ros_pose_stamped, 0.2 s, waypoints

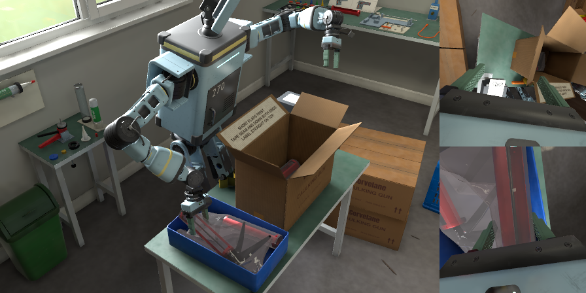R 275 -488 104, 25 -21 -94, -9 -98 19, 68. L 423 394 460, 22 -42 -88, -10 -91 41, 110. Base. Camera 1005 -1401 1293, -46 68 -57, 84 54 -3
right_pose: {position: {x: 0.2755, y: -0.4876, z: 0.1037}, orientation: {x: 0.985, y: -0.034, z: 0.132, w: 0.102}}
right_gripper: {position: 0.0680}
left_pose: {position: {x: 0.4232, y: 0.3944, z: 0.4598}, orientation: {x: 0.969, y: -0.023, z: 0.120, w: 0.215}}
left_gripper: {position: 0.1100}
base: {forward: 0.0000, left: 0.0000, turn_left: 0.000}

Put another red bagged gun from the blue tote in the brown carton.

right_pose: {position: {x: 0.2783, y: -0.4864, z: 0.1398}, orientation: {x: 0.988, y: -0.021, z: 0.119, w: 0.094}}
right_gripper: {position: 0.0582}
left_pose: {position: {x: 0.4229, y: 0.3944, z: 0.4597}, orientation: {x: 0.969, y: -0.023, z: 0.120, w: 0.215}}
